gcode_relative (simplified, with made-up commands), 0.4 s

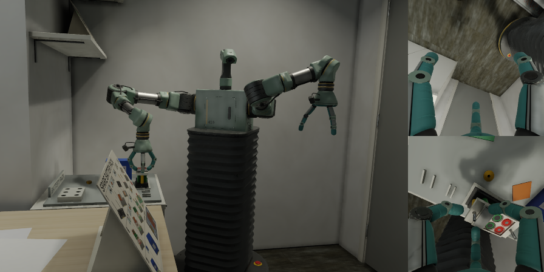R 403 -269 93, 0 0 -100, -83 -55 0, 50, tips 0 -32 134, 29 16 135, -29 16 135. L 330 501 333, 0 0 -100, 0 -100 0, 142, tips 0 82 147, 71 -41 147, -71 -41 147. Base. Camera 1740 537 470, -93 -35 -13, -36 93 3

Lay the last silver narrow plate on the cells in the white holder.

T1 G91 G1 X0.3 Y0.5 Z3.7 A0.0 B0.0 C0.0 S47.3
